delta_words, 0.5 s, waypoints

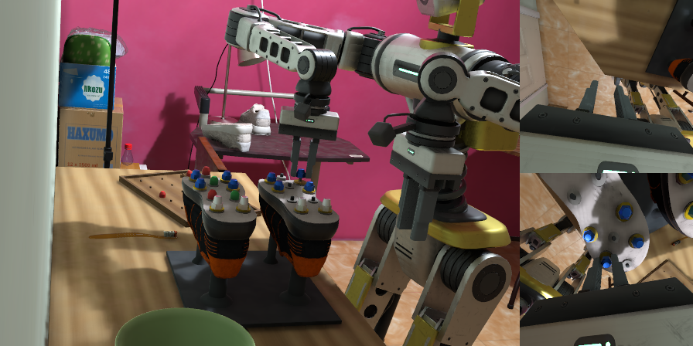R 125 353 1240, 0 100 0, -100 0 4, 18. L 249 303 849, 0 100 0, -26 0 97, 30. Base. Camera 1350, 3 28 96, 99 -12 0

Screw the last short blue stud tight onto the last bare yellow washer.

R down 7 close 5 B500500500
